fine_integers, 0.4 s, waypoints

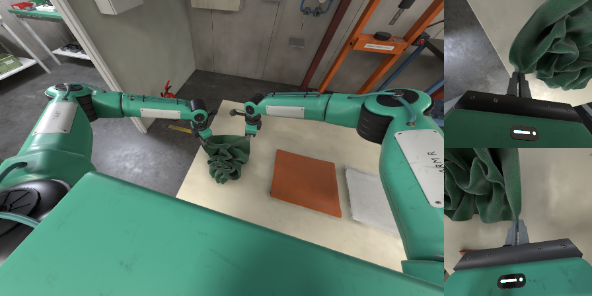R 632 40 896, 2 1 -100, 99 17 2, 4. L 538 250 889, 1 0 -100, -57 -82 0, 4. Base. Head 17 54. Camera 126 24 1491, 55 17 -82, 30 -95 0
63243,3987,89616,20189,23954,244,404,53797,24963,88950,-29990,9344,-198,432,0,0,0,3018,9510

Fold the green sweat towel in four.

62340,2569,95707,20149,23633,592,0,54528,24412,94989,-28843,11927,-733,0,-1,-11,1,3013,9509
